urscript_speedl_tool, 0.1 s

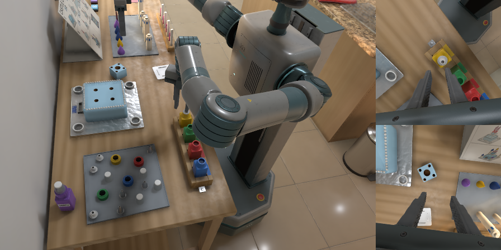R -230 699 1149, 0 100 0, -20 0 98, 56. L 45 764 753, 0 100 0, 95 0 -30, 31. Base. Camera 1767, 7 75 65, 100 -9 0

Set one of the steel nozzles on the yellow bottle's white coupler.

speedl(in_tool([0.002, -0.004, 0.000, 0.00, 0.00, 0.00]), a=5) # right
rq_move(143) # right
speedl(in_tool([-0.167, -0.063, 0.004, 0.02, 0.03, 0.69]), a=5) # left
rq_move(192) # left
set_base([0.000, 0.000, 0.00])
